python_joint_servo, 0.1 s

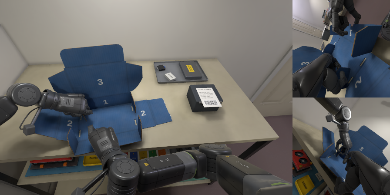R joints 42 13 -80 124 -21 -86 64, 380 88 38, 46 18 -87, 81 31 49, 31, tips 16 15 108, 16 78 108, 6 44 74, -10 40 66, -21 39 59. L joints 67 47 -68 93 97 -56 -73, 527 149 34, 39 -7 -92, 17 99 -1, 0, tips 23 -38 103, 19 -52 109, 7 -45 62, -10 -43 55, -22 -42 51. Torso joints 238. Base. Head -13 42. Camera 113 -18 527, 67 -16 -73, -22 -98 2
right.servo_j([0.726, 0.232, -1.395, 2.166, -0.360, -1.499, 1.115])
right.gripper.move(0.031)
right.move_thumb(0.016, 0.015, 0.108)
right.move_index(0.016, 0.078, 0.108)
right.move_middle(0.006, 0.044, 0.074)
right.move_ring(-0.010, 0.040, 0.066)
right.move_little(-0.021, 0.039, 0.059)
left.servo_j([1.178, 0.827, -1.183, 1.626, 1.688, -0.973, -1.270])
left.gripper.move(0.000)
left.move_thumb(0.023, -0.038, 0.103)
left.move_index(0.019, -0.052, 0.109)
left.move_middle(0.007, -0.045, 0.062)
left.move_ring(-0.010, -0.043, 0.055)
left.move_little(-0.022, -0.042, 0.051)
torso.move(0.238)
base.move(0.000, 0.000, 0.000)
head.move(-0.221, 0.727)

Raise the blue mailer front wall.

right.servo_j([0.772, 0.227, -1.345, 2.156, -0.335, -1.477, 1.091])
right.gripper.move(0.026)
right.move_thumb(0.013, 0.020, 0.105)
right.move_middle(0.006, 0.043, 0.074)
left.servo_j([1.157, 0.815, -1.196, 1.602, 1.684, -0.966, -1.293])
left.gripper.move(0.001)
left.move_thumb(0.021, -0.059, 0.092)
left.move_index(0.025, -0.029, 0.088)
left.move_ring(-0.010, -0.043, 0.056)
left.move_little(-0.021, -0.041, 0.051)
